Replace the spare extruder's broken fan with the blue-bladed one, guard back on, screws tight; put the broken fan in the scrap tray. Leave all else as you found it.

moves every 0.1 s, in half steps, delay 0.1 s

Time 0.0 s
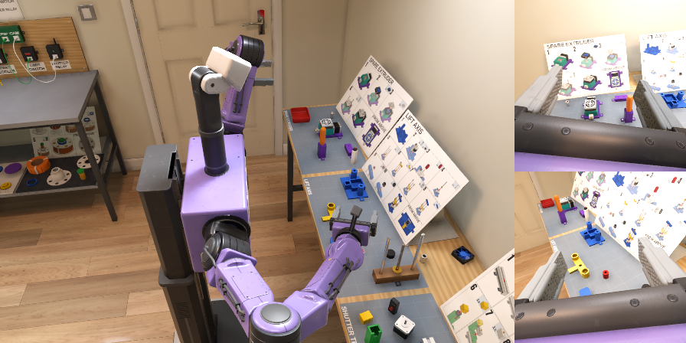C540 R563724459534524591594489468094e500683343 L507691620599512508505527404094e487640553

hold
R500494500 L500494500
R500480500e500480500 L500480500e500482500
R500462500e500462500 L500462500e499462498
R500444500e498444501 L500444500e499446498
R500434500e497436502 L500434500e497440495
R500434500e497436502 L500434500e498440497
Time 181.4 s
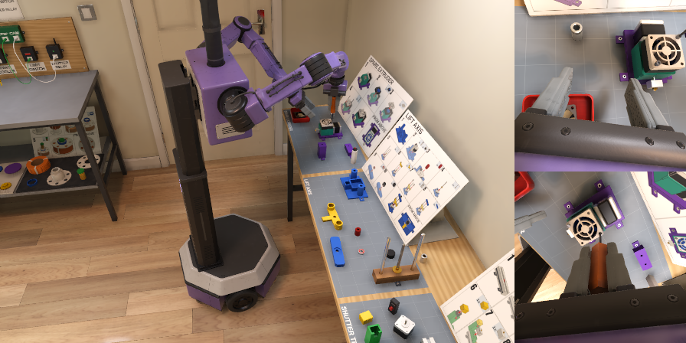C540 R573747638499600500594501466020e543662565 L555767665567573493489500401070e473688728

R500502500497666499500
R502502499498666501500e489486513
R501502497500666500500
R501504497500666500500
R499502498499666498500
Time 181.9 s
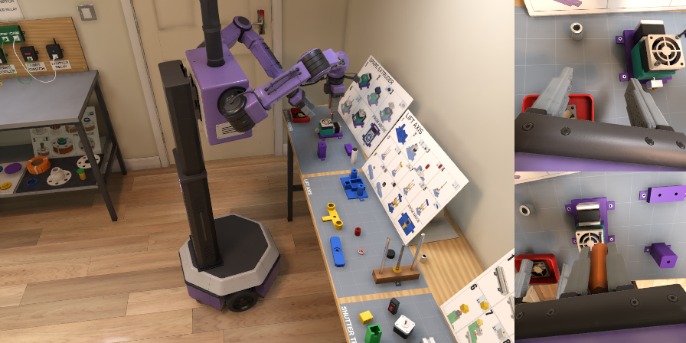C540 R573747637500600501511501401020e541660567 L555767665568573493489500401070e473688728

R500502500498666501500e483482519
R500504500498668501500
R500504500498668501500
R500504500498668501500
R500504500498666501500
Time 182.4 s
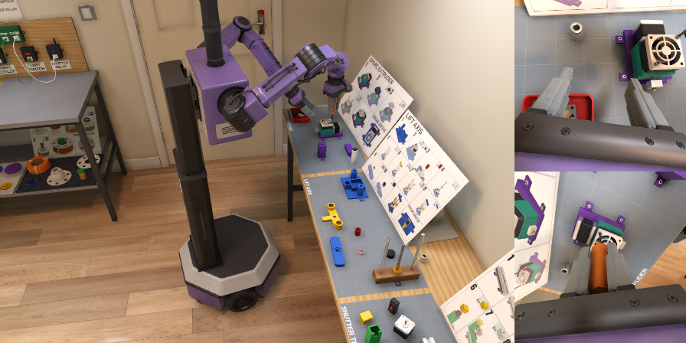C540 R573747637500600500416500446020e538657570 L555767665568573493489500401070e473688728

R500504500498666501500e477482524
R500502500498656501500
R500492500
R500484500499540498500
R500482500499460498500
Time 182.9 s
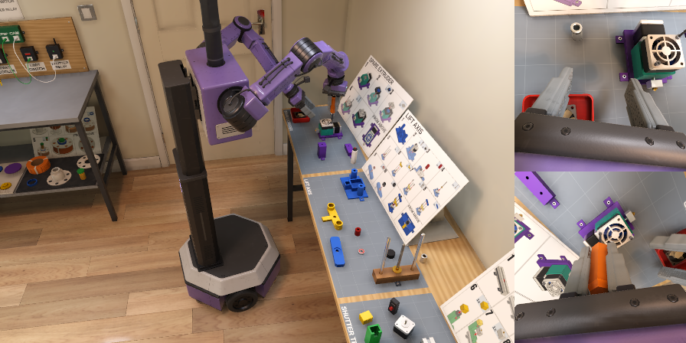C540 R573747637500600500408500539020e534654574 L555767665568573493489500401070e473688728

R499484498500400500500
R499492498500360500500
R501498497500342500500
R503500501500336500500e517516481
R501500502500336500500
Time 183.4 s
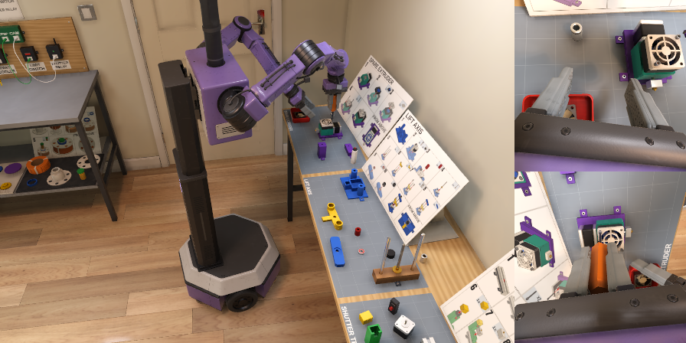C540 R573745637500600500405500470020e536654571 L555767665568573493489500401070e473688728

R500500500500334500500
R500500500500334500500
R500500500500334500500
R500502500500334500500e512514489
R500502500500334500500
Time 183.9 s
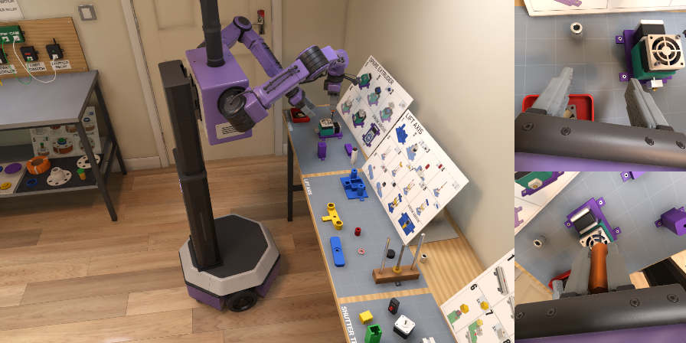C540 R573745637500600500484500401020e539658568 L555767665567573493489500401070e473688728

R500502500500334500500
R500502500500334500500
R500500500501334502500
R500500500501332502500e507510492
R500500500501332502500
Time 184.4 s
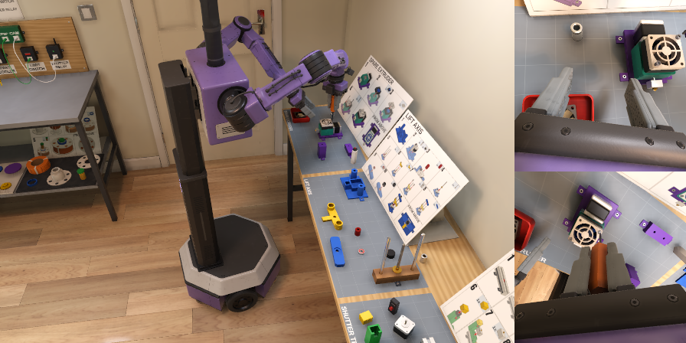C540 R573746637500600500581500442020e542661566 L555767665567573493489500401070e473688728

R500502500500334500500
R500500500500334500500
R498500501500334500500
R499500498500332500500
R497502499500332500500
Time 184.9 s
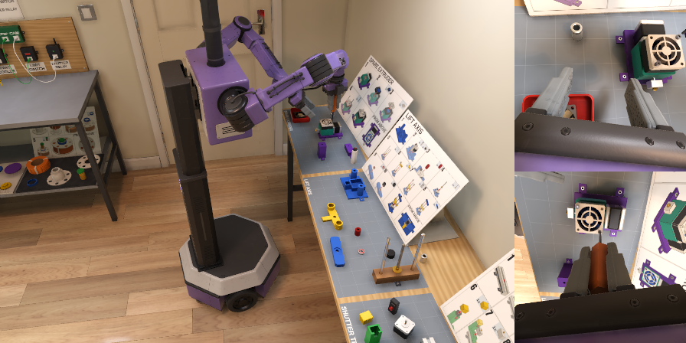C540 R573746638500600500588500547020e543663564 L555767665567573493489500401070e473688728

R499502498500332500500e503506498
R500502500500334500500
R500500500500342500500
R500500500500384500500
R500500500500430500500
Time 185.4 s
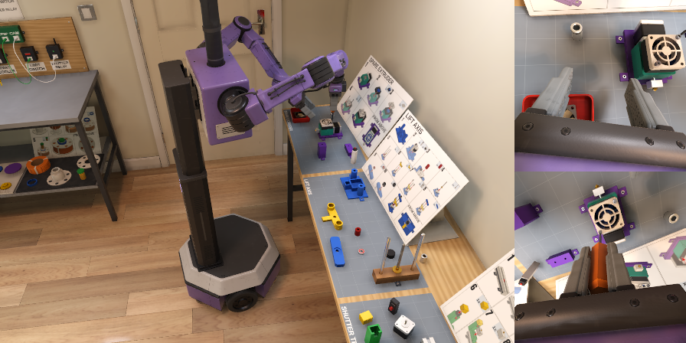C540 R573746637500600500499500600020e544665563 L555767665567573493489500401070e473688728

hold
hold
hold
hold
R499506498
R499512498500502500500
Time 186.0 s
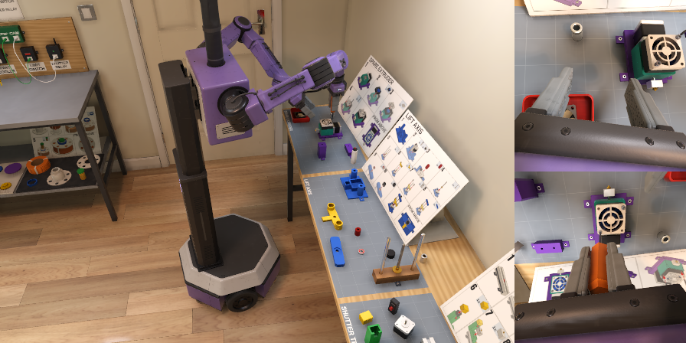C540 R573746638500600500478500598020e544665563 L555767665567573493489500401070e473688728

R499512498500512500500
R500508500500528500500
R500504500500570500500
R500504500500612500500
R500504500500644500500e495492507
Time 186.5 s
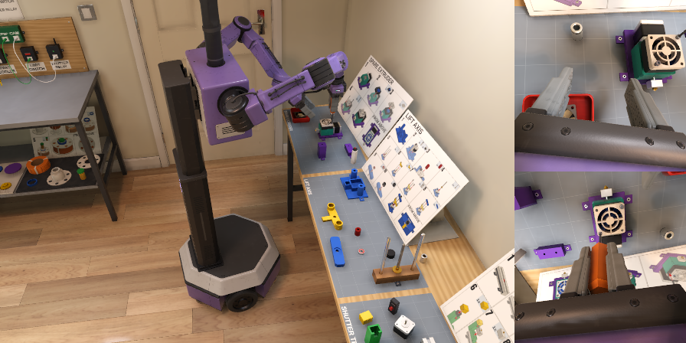C540 R573747637500600500491500600020e544666563 L555767665568573493489500401070e473688728

R502504499500658500500
R502504499500664500500
R502504499498666501500
R502504499498668501500
R502504499500668500500e492488511
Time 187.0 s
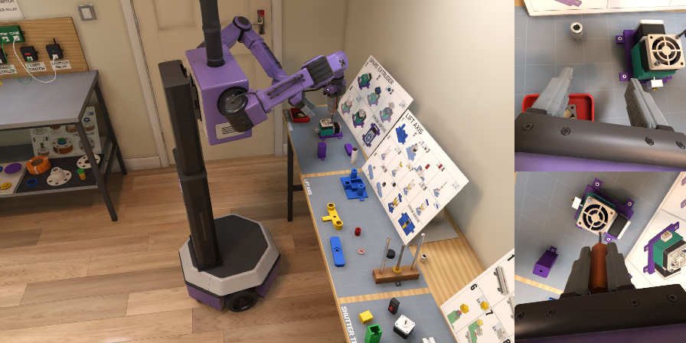C540 R573747638500600500579500561020e544664564 L555767665568573493489500401070e473688728

R502504499500668500500
R500504500499668498500
R500504500498668501500
R502504499498668501500
R502504499500668500500
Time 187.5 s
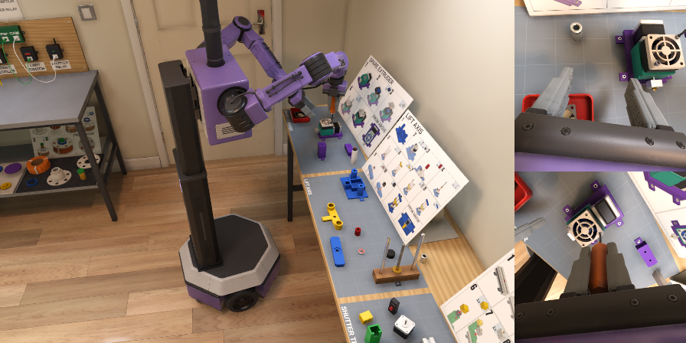C540 R573747638500600500590500456020e542662565 L555767665568573493489500401070e473688728

R499504498500668500500e489484513
R499504498497668499500
R500504500498668501500
R500504500498668501500
R499504498498668501500
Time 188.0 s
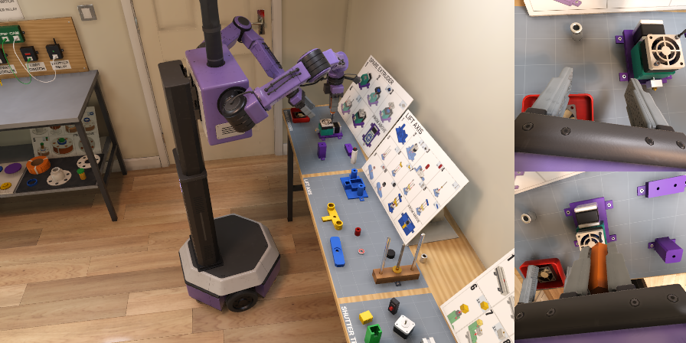C540 R573747637500600501501501400020e541660567 L555767665568573493489500401070e473688728

R499504498498668501500
R499504498500668500500e485482518
R499504498498668501500
R500504500498668501500
R500504500498668501500
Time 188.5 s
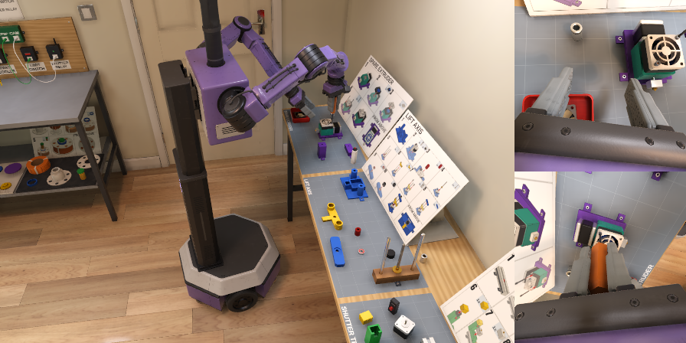C540 R573747637500600501411500455020e538657570 L555767665568573493489500401070e473688728

R500502500498658501500e476482527
R500494500
R500484500500542500500
R500482500500462500500
R499484498500400500500
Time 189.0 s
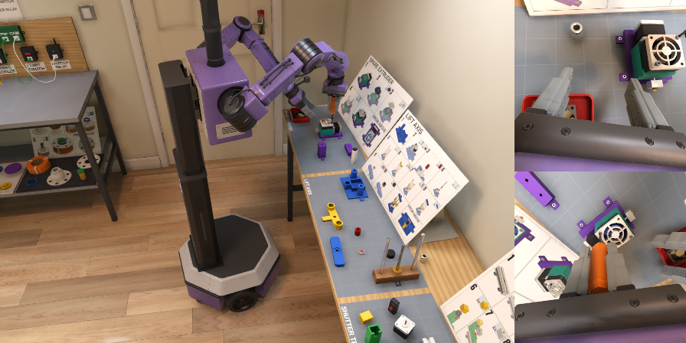C540 R573747637500600500408500539020e535654573 L555767665567573493489500401070e473688728

R499492498500360500500
R499498498500344500500
R502500499500338500500
R503500501500336500500e515516485
R500502500500334500500
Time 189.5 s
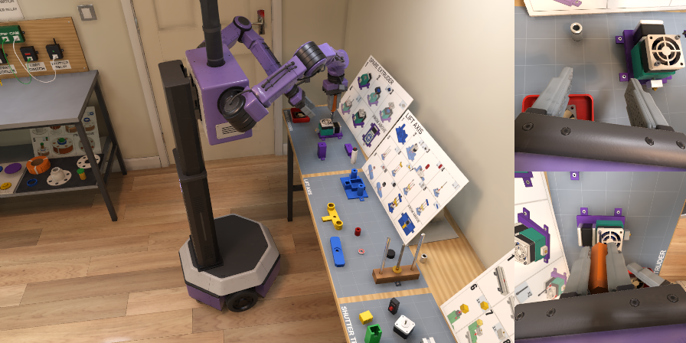C540 R573745637500600500408500460020e538656570 L555767665567573493489500401070e473688728

R500500500502334499500
R500502500502334499500
R500500500502334499500
R500502500500334500500e510512492
R500502500500332500500
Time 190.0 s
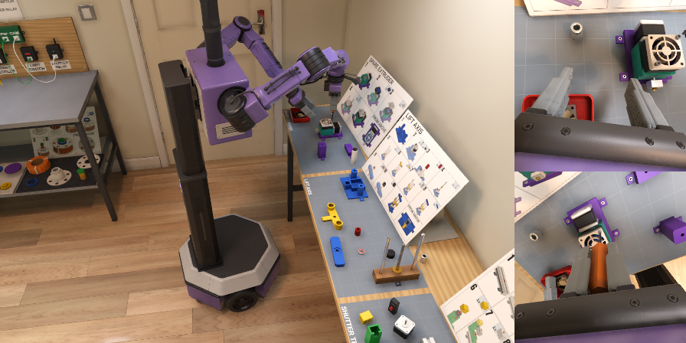C540 R573745637500600500495500400020e540659567 L555767665567573493489500401070e473688728

R498500501500332500500
R500500500500332500500
R500500500500334500500
R500502500500334500500
R500500500500334500500e506510494
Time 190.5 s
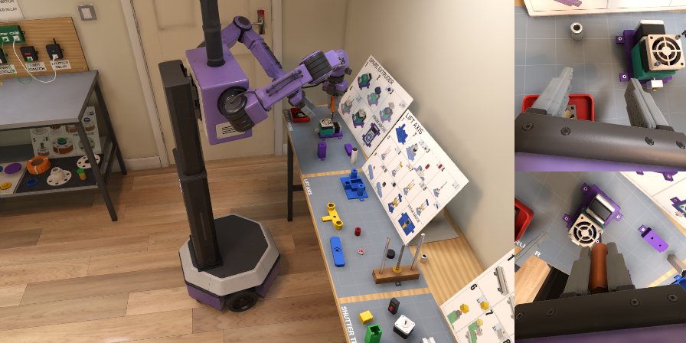C540 R573746637500600500588500452020e542662565 L555767665568573493489500401070e473688728

R498500501500334500500
R498502501500334500500
R498502501501334502500
R500502500501332502500
R499500498500332500500e503504496
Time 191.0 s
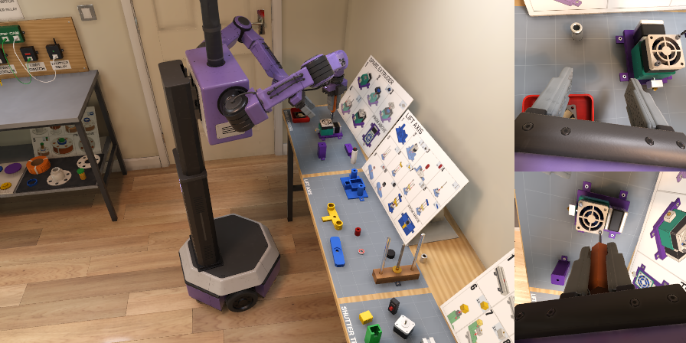C540 R573746638500600500582500557020e544664564 L555767665567573493489500401070e473688728

R501500497500332500500
R499500498500342500500
R500500500500384500500
R500500500500430500500
hold
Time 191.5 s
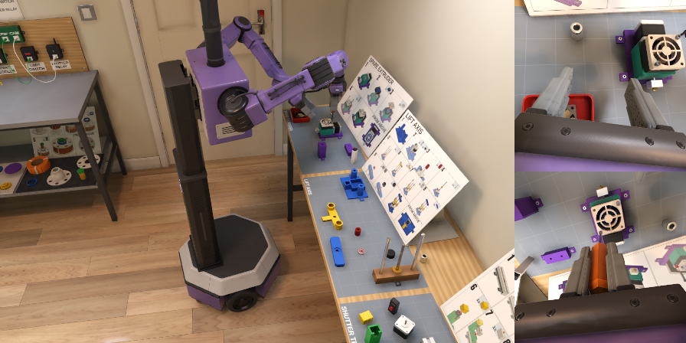C540 R573746637500600500491500600020e544665563 L555767665567573493489500401070e473688728

hold
hold
hold
R500506500
R500512500500502500500
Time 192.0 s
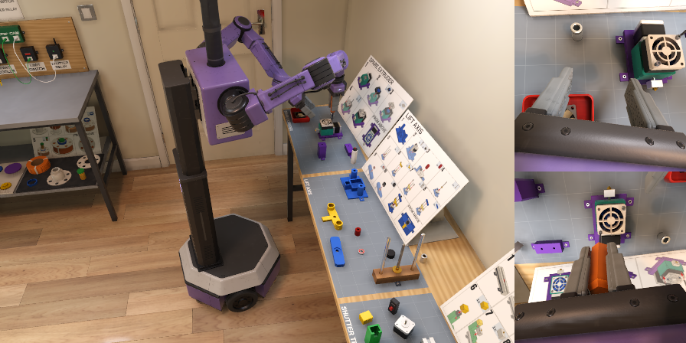C540 R573746637500600500477500597020e544665563 L555767665567573493489500401070e473688728

R500512500500512500500
R500508500500528500500
R500504500500568500500
R500504500500608500500
R500504500500638500500e496492505
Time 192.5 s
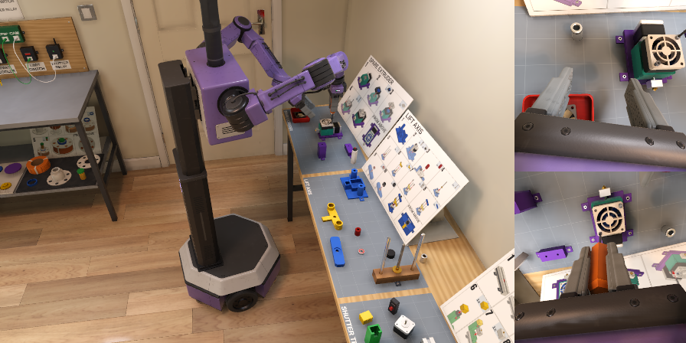C540 R573747638500600500497500600020e545666563 L555767665568573493489500401070e473688728

R500504500500654500500
R500504500500658500500
R500504500500662500500
R500504500500662500500
R500504500500662500500e493490508
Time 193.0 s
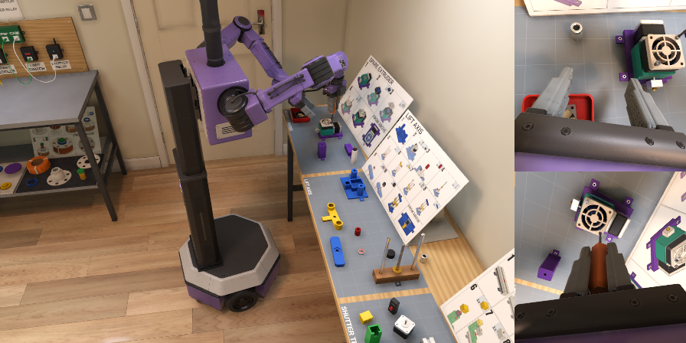C540 R573748638500600500583500555020e544665564 L555767665568573493489500401070e473688728

R502504499500662500500
R502504499498662501500
R502504499498662501500
R500504500498662501500
R500504500500662500500e491486509
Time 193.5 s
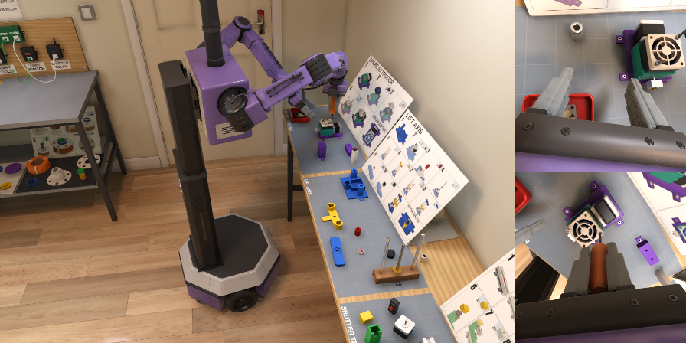C540 R573748638500600500588500453020e543663565 L555767665568573493489500401070e473688728

R499504498500662500500
R499504498500662500500
R500504500498662501500
R500504500498662501500
R500504500498662501500e486486517
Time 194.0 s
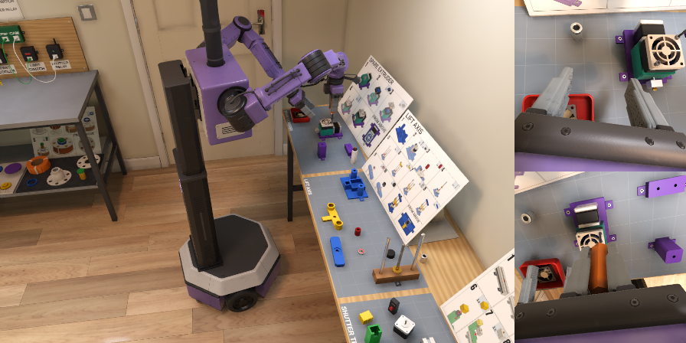C540 R573748637500600501501501400020e541661566 L555767665568573493489500401070e473688728

R499504498498662501500
R499502498498652501500
R500494500
R500484500498538501500
R500482500500460500500
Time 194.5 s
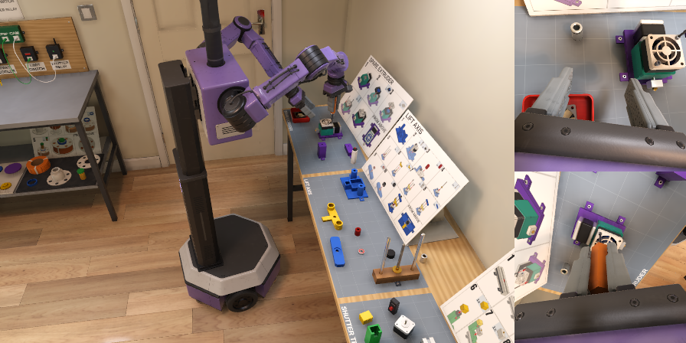C540 R573747637500600500420500440020e539658569 L555767665567573493489500401070e473688728

R499484498500402500500
R499494498500366500500
R500498500500350500500e509510491
R501500502500344500500
R501500502502340499500
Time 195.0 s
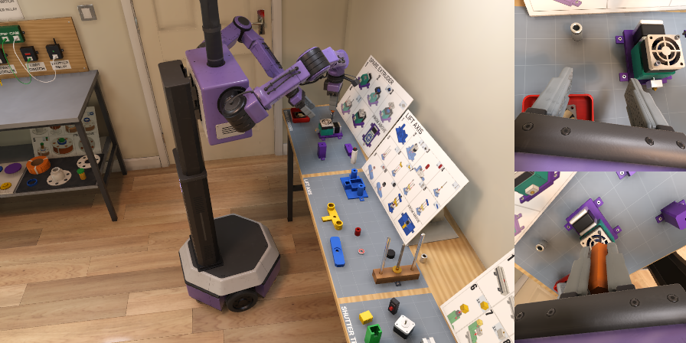C540 R573745637500600500476499403020e540659567 L555767665567573493489500401070e473688728

R500502500502340499500
R500502500502340499500
R500502500500340500500
R500502500500338500500e506510494
R500502500500338500500
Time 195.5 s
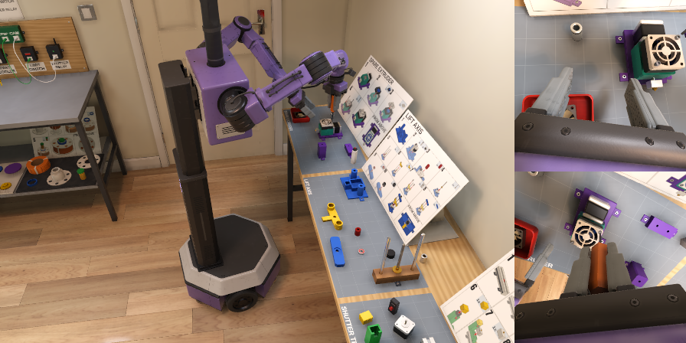C540 R573746638500600500573500432020e542661565 L555767665567573493489500401070e473688728

R500500500500340500500
R497500499500340500500
R497500499500340500500
R499502498500338500500
R500502500500338500500e503506498
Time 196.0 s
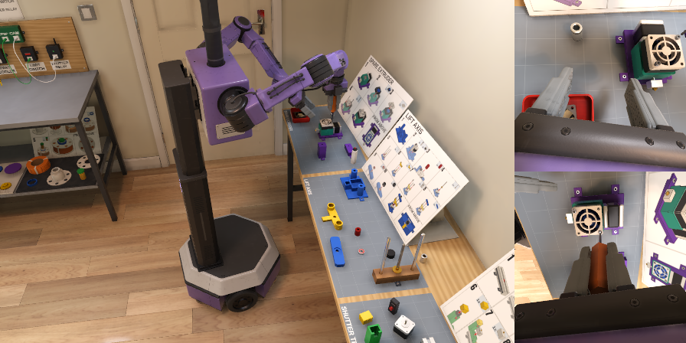C540 R573746637500600500595500532020e543663564 L555767665567573493489500401070e473688728

R500502500500340500500
R500502500500340500500
R499500498500340500500
R499500498500346500500
R500500500500386500500
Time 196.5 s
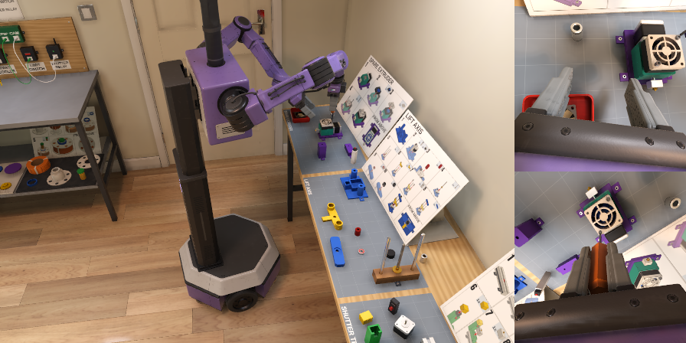C540 R573746637500600500517500598020e544665563 L555767665567573493489500401070e473688728

hold
R500500500
R498500501498490501500
hold
R500500500500498500500
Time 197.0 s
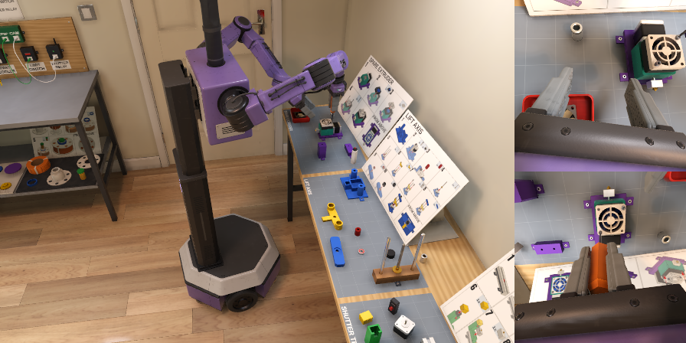C540 R573746637500600500478500598020e545666563 L555767665567573493489500401070e473688728

hold
hold
R499504498
R499510498500502500500
R499512498500512500500
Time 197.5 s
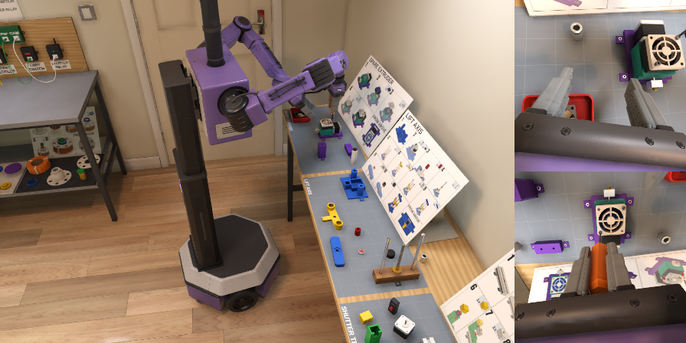C540 R573747637500600500478500597020e545666563 L555767665567573493489500401070e473688728

R500508500500528500500
R500504500500568500500
R500504500500610500500e495492507
R500504500500642500500
R500504500498656501500
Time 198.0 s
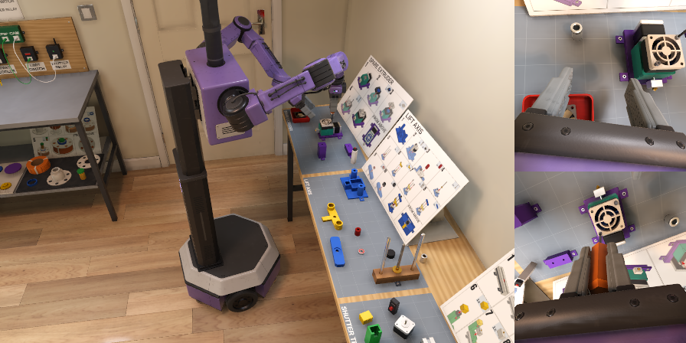C540 R573748637500600500515500599020e545666563 L555767665568573493489500401070e473688728

R500504500498662501500
R502504499498664501500
R502504499500666500500
R502504499500666500500
R502504499500666500500e493488508
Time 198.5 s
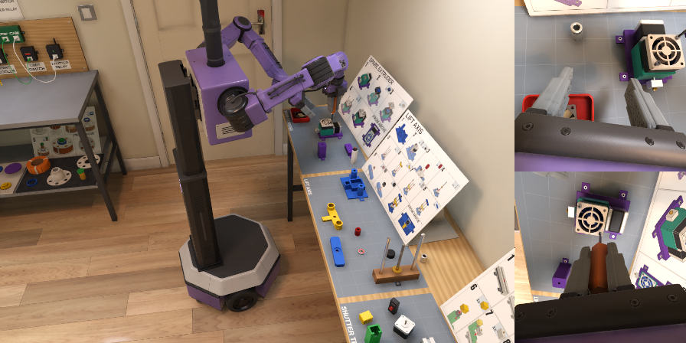C540 R573748638500600500594500534020e544665564 L555767665568573493489500401070e473688728

R502504499500666500500
R500504500498666501500
R500504500497666499500
R500504500498666501500
R501504497500666500500
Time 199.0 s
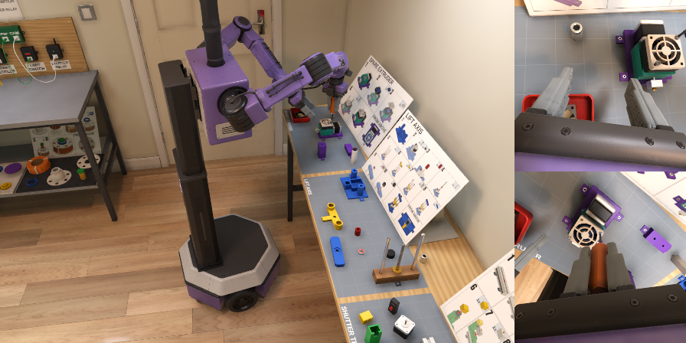C540 R573748638500600500573500432020e543663565 L555767665568573493489500401070e473688728

R501504497500666500500e490486510
R501504497498666501500
R500504500498666501500
R500504500498658501500
R500504500498616501500
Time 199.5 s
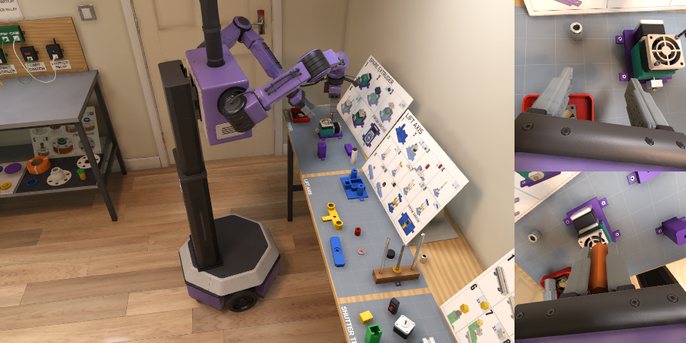C540 R573748637500600500473500404020e541660567 L555767665568573493489500401070e473688728

R499504498500568500500
R500504500500530500500
hold
hold
hold
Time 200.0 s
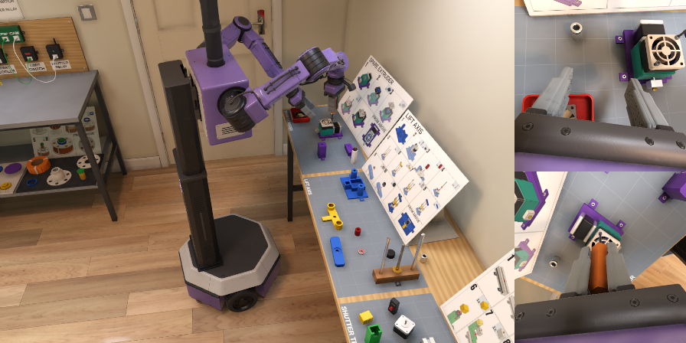C540 R573748637500600500438500422020e540659568 L555767665568573493489500401070e473688728

R500500500500534500500
R499496498500570500500
R499494498500610500500e488482511
R499494498498638501500
R500492500498654501500
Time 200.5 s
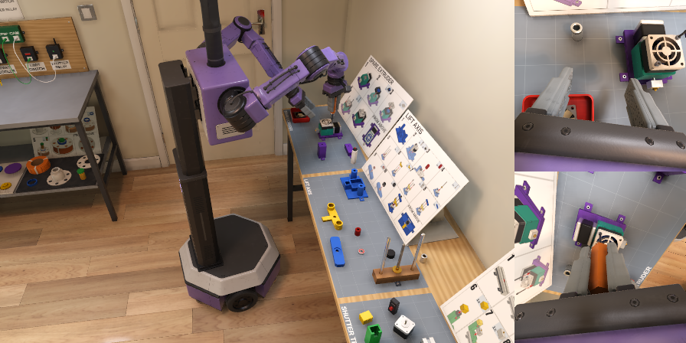C540 R573748637500600501414500450020e539658568 L555767665567573493489500401070e473688728

R500492500498658501500
R500494500500638500500
R500494500500612500500
R499496498500572500500
hold
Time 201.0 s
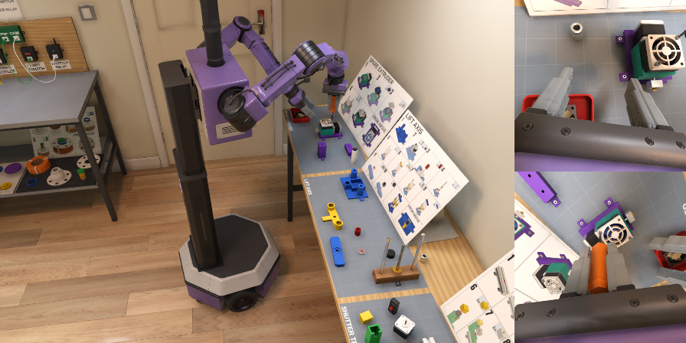C540 R573746637500600500408500538020e536655571 L555767665567573493489500401070e473688728

hold
hold
R500500500500502500500
hold
hold
R498494501500452500500e499498498
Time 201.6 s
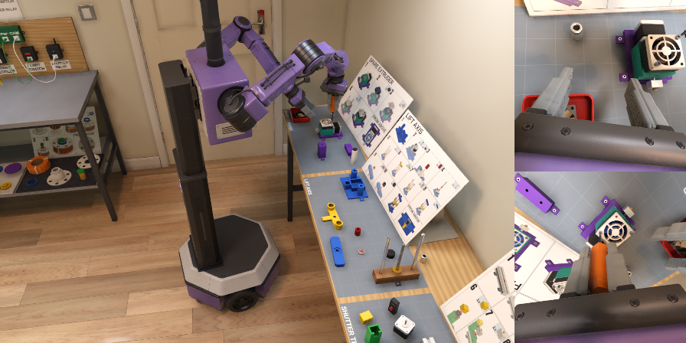C540 R573746637500600500413500549020e536654571 L555767665567573493489500401070e473688728

R495490503500406500500
R487488510500366500500
R479492516500350500500
R475496521500344500500
R472498525500342500500
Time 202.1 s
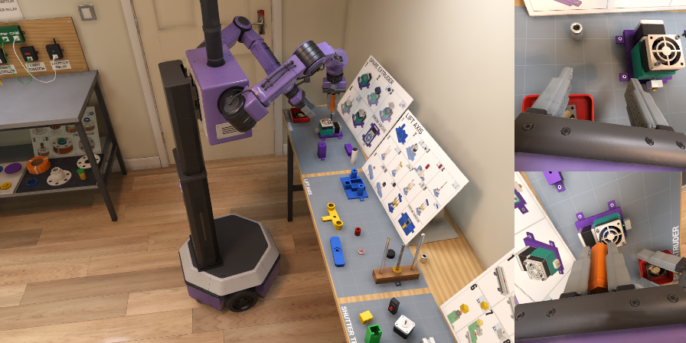C540 R571745638500600500400500494020e537655570 L555767665567573493489500401070e473688728

R469500526500340500500
R469500526500340500500e504512507
R472500525500340500500e502510508
R477500520500340500500e503510505
R480500518502340499500e505512502
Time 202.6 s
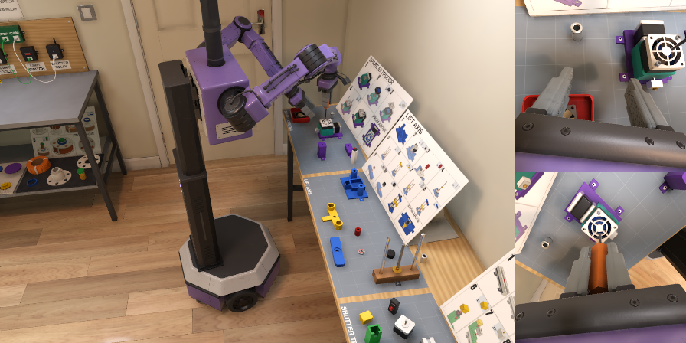C540 R566745643500600499457499410020e538658571 L555767665567573493489500401070e473688728

R481500515501340502500e505512502
R484500513501342502500
R489500509500342500500
R494498506502342499500
R497498502502340499500
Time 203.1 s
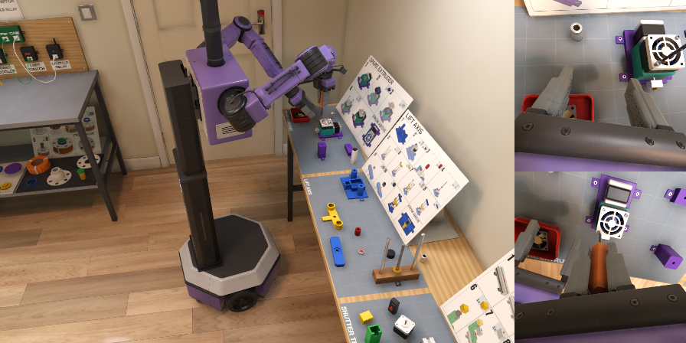C540 R562745646500600500558500418020e539660571 L555767665567573493489500401070e473688728

R498498501500340500500
R498500501500340500500
R500500500500340500500e504508500
R500500500500340500500
R499500498500340500500
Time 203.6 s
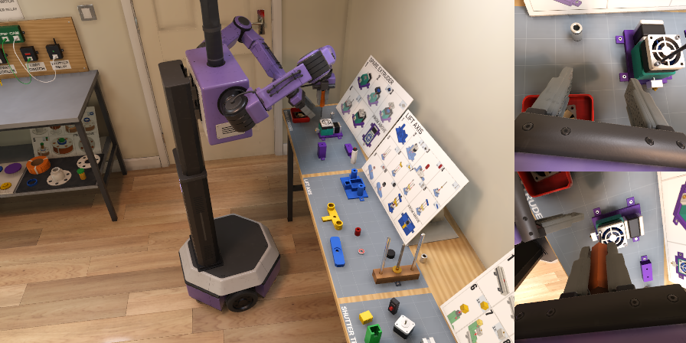C540 R562745647500600500599500511020e541662570 L555767665567573493489500401070e473688728

R499500498500340500500
R499500498500340500500
R500502500500340500500
R500502500500340500500
R500504500500340500500e501504502
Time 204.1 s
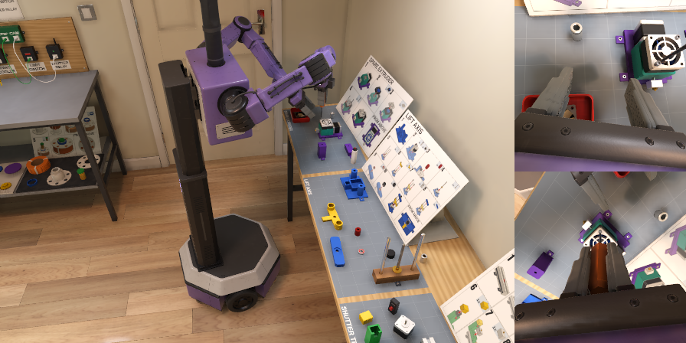C540 R562745646500600500538500592020e542664569 L555767665567573493489500401070e473688728

R499502498500340500500
R499502498500348500500
R499500498500388500500
R500502500500434500500
R500500500
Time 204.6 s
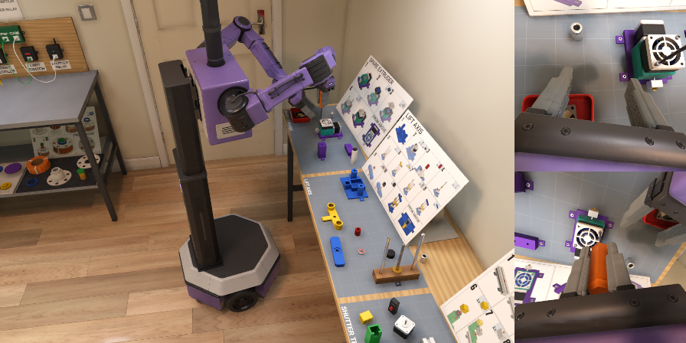C540 R562745646500600500442500581020e542665568 L555767665567573493489500401070e473688728

hold
R500500500499496498500
hold
hold
R500500500500500500500
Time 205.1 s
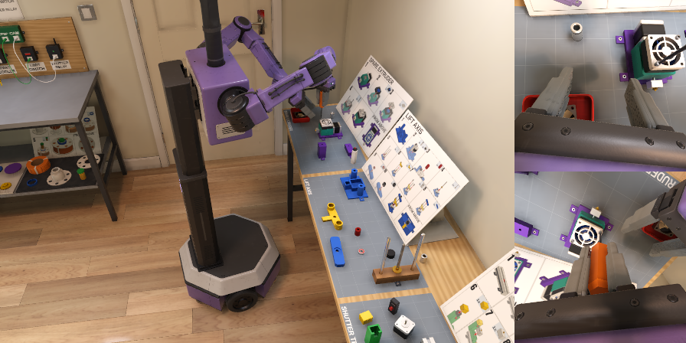C540 R562745646500600500432500573020e542665569 L555767665567573493489500401070e473688728

R502502499
R502506499
R502512499500502500500
R500510500500512500500
R500508500500528500500
R500506500500570500500
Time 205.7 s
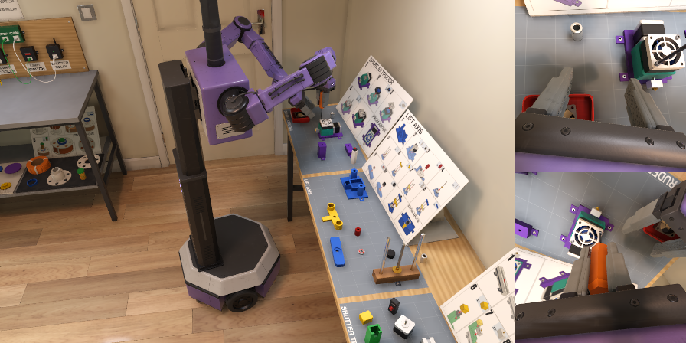C540 R562746646500600500433500574020e543666569 L555767665568573493489500401070e473688728

R500504500500610500500
R500504500500642500500
R500502500500658500500
R500504500500664500500e496492505
R501504502500666500500
